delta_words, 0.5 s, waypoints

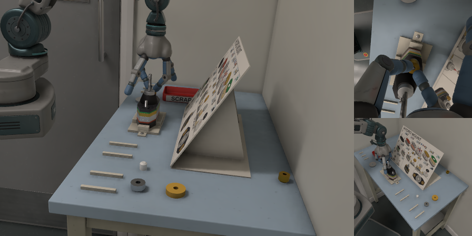R -52 327 1074, -1 100 0, 82 0 -57, 7, tips 0 -13 156, 113 0 147, 0 13 156, -113 0 147. Base. Camera 430, 3 37 93, 100 -7 0

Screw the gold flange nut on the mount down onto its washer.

R away 1 cw 37 close 3t500498500i504500498m500501500r496500498 B500500500
